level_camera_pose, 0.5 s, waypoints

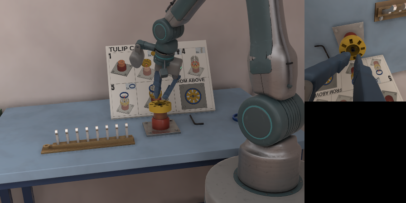R 9 363 1169, -14 94 31, -94 -23 26, 15. Camera 491, -1 32 95, 100 4 0
R502591542486594531406477526015

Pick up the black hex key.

R519592545485597521402483509033
